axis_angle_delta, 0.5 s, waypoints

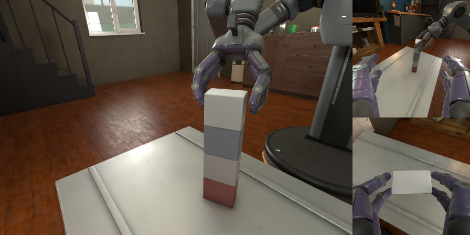R 779 -75 710, 56 26 -79, 42 -91 0, 97, tips 22 -58 176, 22 58 176, -22 58 176, -22 -58 176. L 672 237 790, 47 -83 -29, -86 -50 6, 151, tips 22 88 176, 22 -88 176, -22 -88 176, -22 88 176. Camera 1101 168 846, -54 -74 -40, -79 61 -5

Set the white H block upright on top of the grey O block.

right position: -5.1 -1.6 6.9; gripper: 11.4; thumb: 0.0 -0.9 0.0; index: 0.0 0.9 0.0; middle: 0.0 0.9 0.0; ring: 0.0 -0.8 0.0
left position: 0.0 0.0 0.0
